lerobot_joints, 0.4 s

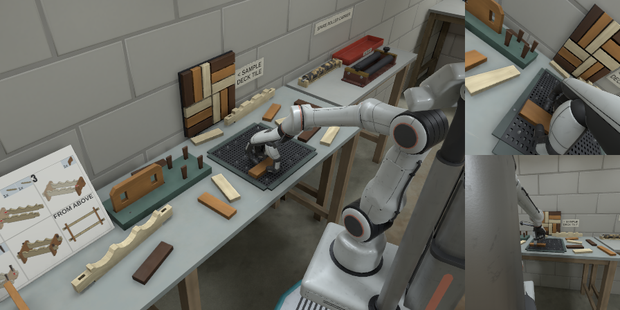R joints 27 -16 135 12 33 -37, 473 -148 869, -2 4 -100, 97 -23 -3, 23, tips 24 35 155, 24 95 157, 9 64 89, -15 61 79, -31 60 72. Torso joints 356. Base. Camera 37 882 1787, 38 -70 -61, -88 -48 -1
{"j1.pos": 27.5, "j2.pos": -15.8, "j3.pos": 134.6, "j4.pos": 11.9, "j5.pos": 33.0, "j6.pos": -37.0, "grip.pos": 17, "thumb_x.pos": 24.2, "thumb_y.pos": 35.0, "thumb_z.pos": 155.4, "index_x.pos": 24.0, "index_y.pos": 94.9, "index_z.pos": 156.7, "middle_x.pos": 8.8, "middle_y.pos": 64.1, "middle_z.pos": 89.4, "ring_x.pos": -14.7, "ring_y.pos": 61.0, "ring_z.pos": 79.4, "little_x.pos": -31.3, "little_y.pos": 60.0, "little_z.pos": 72.3, "t1.pos": 355.6, "forward.pos": 0.0, "left.pos": 0.0, "turn_left.pos": 0.0}

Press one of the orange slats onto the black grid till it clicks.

{"j1.pos": 27.6, "j2.pos": -16.5, "j3.pos": 134.0, "j4.pos": 10.8, "j5.pos": 34.5, "j6.pos": -36.7, "grip.pos": 18, "thumb_x.pos": 24.2, "thumb_y.pos": 36.5, "thumb_z.pos": 154.8, "index_x.pos": 23.7, "index_y.pos": 96.0, "index_z.pos": 156.6, "middle_x.pos": 8.8, "middle_y.pos": 62.6, "middle_z.pos": 101.0, "ring_x.pos": -14.2, "ring_y.pos": 58.5, "ring_z.pos": 87.5, "little_x.pos": -30.4, "little_y.pos": 57.5, "little_z.pos": 80.3, "t1.pos": 355.6, "forward.pos": 0.0, "left.pos": 0.1, "turn_left.pos": 0.0}
